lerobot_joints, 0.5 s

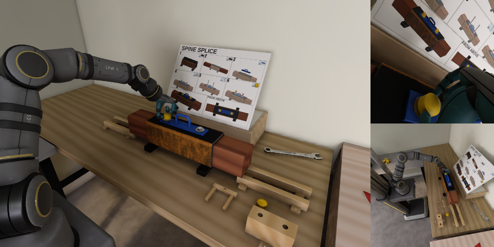R joints -48 35 -47 88 5 36 35, 594 71 960, 0 0 -100, 91 -42 0, 17, tips 14 19 91, 14 59 92, 5 38 53. Torso joints 511. Base. Camera 18 -418 1348, 72 50 -48, 57 -82 -2
{"j1.pos": -47.8, "j2.pos": 35.0, "j3.pos": -47.0, "j4.pos": 88.0, "j5.pos": 5.1, "j6.pos": 35.6, "j7.pos": 35.0, "grip.pos": 21, "thumb_x.pos": 14.3, "thumb_y.pos": 18.7, "thumb_z.pos": 90.7, "index_x.pos": 14.1, "index_y.pos": 59.3, "index_z.pos": 91.9, "middle_x.pos": 5.4, "middle_y.pos": 37.6, "middle_z.pos": 52.5, "t1.pos": 510.6, "forward.pos": 0.0, "left.pos": 0.0, "turn_left.pos": 0.0}

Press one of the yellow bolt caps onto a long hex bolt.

{"j1.pos": -47.7, "j2.pos": 33.8, "j3.pos": -47.4, "j4.pos": 86.6, "j5.pos": 4.6, "j6.pos": 37.9, "j7.pos": 34.5, "grip.pos": 23, "thumb_x.pos": 14.2, "thumb_y.pos": 17.7, "thumb_z.pos": 90.7, "index_x.pos": 14.1, "index_y.pos": 61.8, "index_z.pos": 92.0, "middle_x.pos": 5.4, "middle_y.pos": 35.3, "middle_z.pos": 59.0, "t1.pos": 510.6, "forward.pos": 0.0, "left.pos": 0.0, "turn_left.pos": 0.0}
